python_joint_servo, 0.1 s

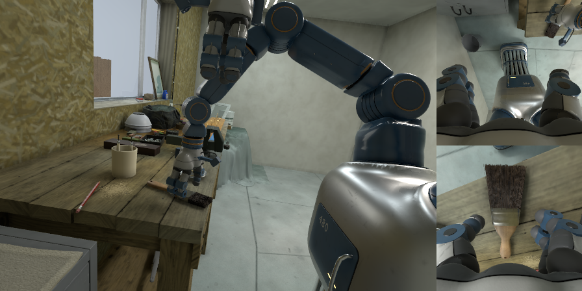R joints -1 56 -5 92 -28 34 -47, 519 -168 47, 0 0 -100, 37 93 1, 71, tips 0 -48 116, 15 46 117, -15 46 117. L joints -25 24 -2 95 -19 70 122, 444 59 355, 0 0 -100, 0 -100 0, 115, tips 0 72 116, 15 -71 117, -15 -71 117. Torso joints 316. Camera 422 424 325, 4 -97 -24, -99 -7 13
right.servo_j([-0.016, 0.969, -0.092, 1.614, -0.492, 0.600, -0.814])
right.gripper.move(0.071)
right.move_thumb(0.000, -0.048, 0.116)
right.move_index(0.015, 0.046, 0.117)
right.move_middle(-0.015, 0.046, 0.117)
left.servo_j([-0.443, 0.417, -0.027, 1.666, -0.328, 1.222, 2.127])
left.gripper.move(0.115)
left.move_thumb(0.000, 0.072, 0.116)
left.move_index(0.015, -0.071, 0.117)
left.move_middle(-0.015, -0.071, 0.117)
torso.move(0.316)

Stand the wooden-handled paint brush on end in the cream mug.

right.servo_j([-0.009, 0.975, -0.095, 1.616, -0.495, 0.589, -0.816])
right.gripper.move(0.072)
right.move_thumb(0.000, -0.047, 0.116)
